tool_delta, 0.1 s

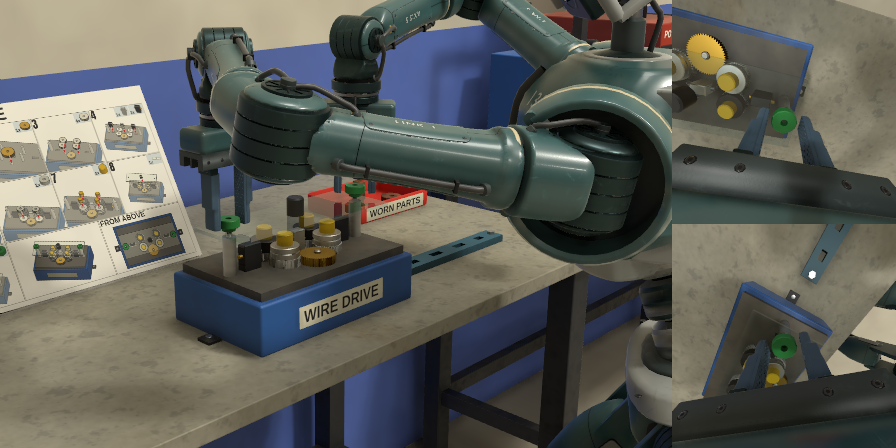R 28 354 1349, 0 100 1, 100 0 -5, 38. L -138 354 1180, 0 100 -1, -70 -1 -71, 37. Base. Camera 514, 0 29 96, 100 0 0

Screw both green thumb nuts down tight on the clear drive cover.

R500500501500499481500 L500499501500500481500 B500500500
